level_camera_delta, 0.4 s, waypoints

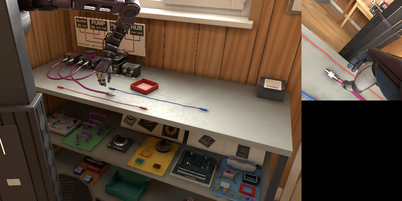R -209 523 1149, 1 100 0, -43 0 -90, 30, tips 13 19 104, 20 61 105, 5 61 105, -8 33 55, -18 33 50. Base. Camera 592, 1 48 88, 100 -2 0

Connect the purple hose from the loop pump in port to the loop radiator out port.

R504524496500500500501t500500500i500500500m500500500r500501500l500500500 B500500500
